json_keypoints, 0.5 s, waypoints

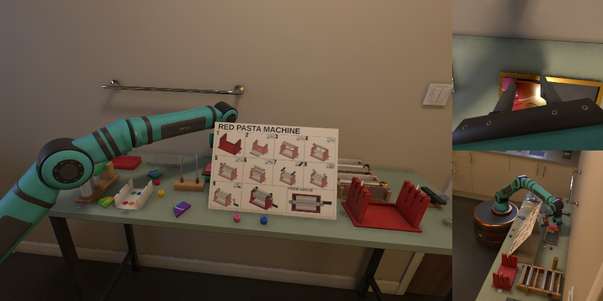R 459 -933 886, 25 -3 -97, -11 -99 0, 49. Base. Camera -455 -662 1343, 87 -28 -41, -29 -96 3
{"arm": {"points": [429.6, -929.6, 1002.0, 462.7, -899.0, 885.6, 455.4, -967.5, 885.9]}, "base": [0.0, 0.0, 0.000]}

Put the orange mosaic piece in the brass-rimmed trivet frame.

{"arm": {"points": [429.9, -930.7, 999.4, 463.0, -901.7, 883.1, 455.7, -966.7, 883.2]}, "base": [0.1, -0.1, 0.000]}
